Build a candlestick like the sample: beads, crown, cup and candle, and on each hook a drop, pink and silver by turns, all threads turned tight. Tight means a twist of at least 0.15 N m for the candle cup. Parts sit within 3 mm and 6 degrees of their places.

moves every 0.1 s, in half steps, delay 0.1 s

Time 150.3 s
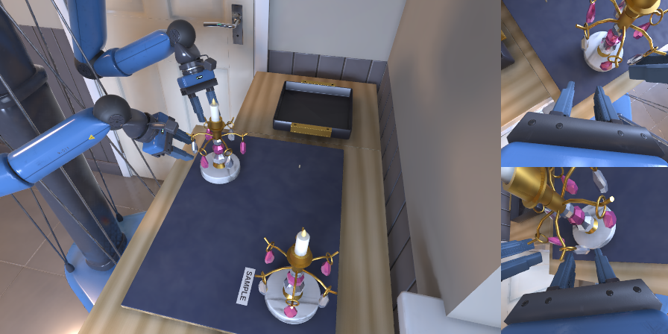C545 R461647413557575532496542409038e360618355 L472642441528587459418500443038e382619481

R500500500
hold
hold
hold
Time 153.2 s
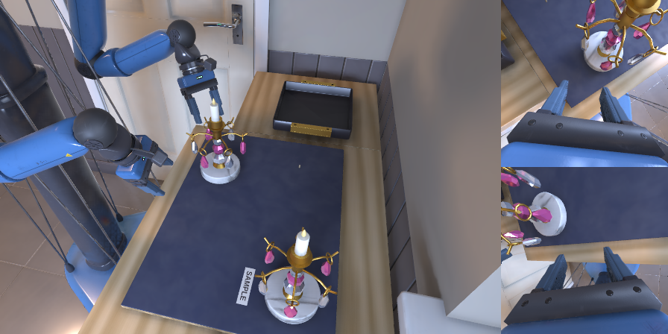C545 R448648386529591530483536408070e354618371 L472642441528587459418500443060e382619481

hold
hold
hold
hold
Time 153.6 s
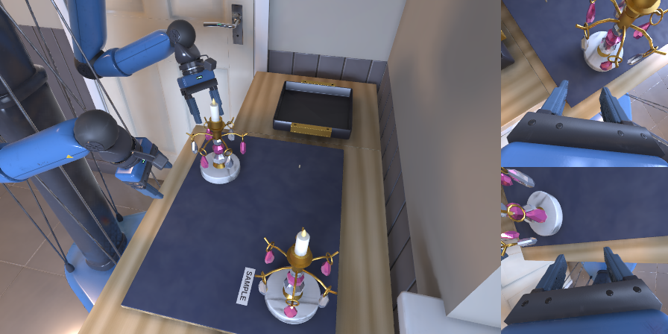C545 R448648385529591530483535408070e354618371 L472642441528587459418500443060e382619481

hold
hold
hold
hold
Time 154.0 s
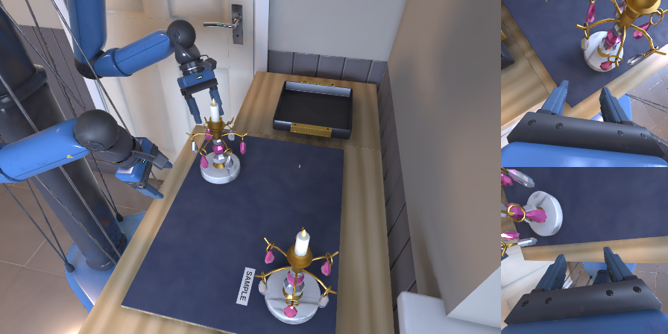C545 R448648385529591530483535408070e354618371 L472642441528587459418500443060e382619481

hold
hold
hold
hold
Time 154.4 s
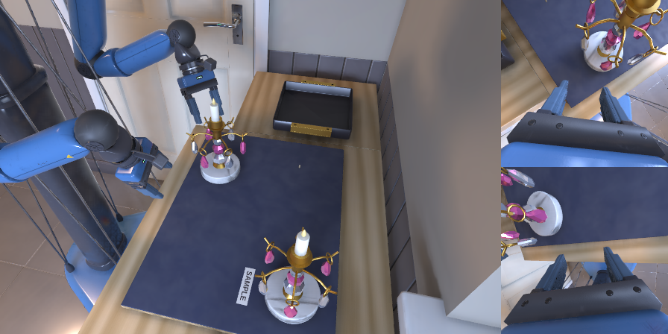C545 R448648385529591530483535408070e354618371 L472642441528587459418500443060e382619481

done
